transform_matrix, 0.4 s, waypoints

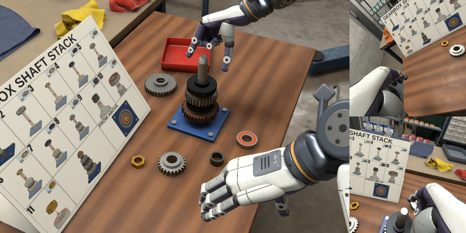R 643 -266 932, 20 38 -90, 90 -43 2, 57, tips 15 -4 124, 15 93 127, 6 43 74, -10 41 66, -22 39 59. L 543 120 929, 0 0 -100, -100 0 0, 96, tips 15 12 123, 21 -106 124, 4 -106 125, -13 -107 122, -28 -104 102. Base. Camera 600 469 1435, 11 -72 -69, -99 -16 0
right matrix: 0.380 0.902 0.205 0.643 0.820 -0.431 0.377 -0.266 0.428 0.025 -0.903 0.932; gripper: 0.057; thumb: 0.015 -0.004 0.124; index: 0.015 0.093 0.127; middle: 0.006 0.043 0.074; ring: -0.010 0.041 0.066; little: -0.022 0.039 0.059
left matrix: 0.000 -1.000 0.000 0.543 -1.000 0.000 -0.001 0.120 0.001 0.000 -1.000 0.929; gripper: 0.096; thumb: 0.015 0.012 0.123; index: 0.021 -0.106 0.124; middle: 0.004 -0.106 0.125; ring: -0.013 -0.107 0.122; little: -0.028 -0.104 0.102
base: 0.000 0.000 0.000

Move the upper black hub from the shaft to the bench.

right matrix: 0.446 0.857 0.260 0.648 0.742 -0.516 0.428 -0.263 0.501 0.002 -0.865 0.859; index: 0.015 0.097 0.125; little: -0.021 0.039 0.059
left matrix: 0.000 -1.000 0.000 0.543 -1.000 0.000 -0.001 0.121 0.001 0.000 -1.000 0.929
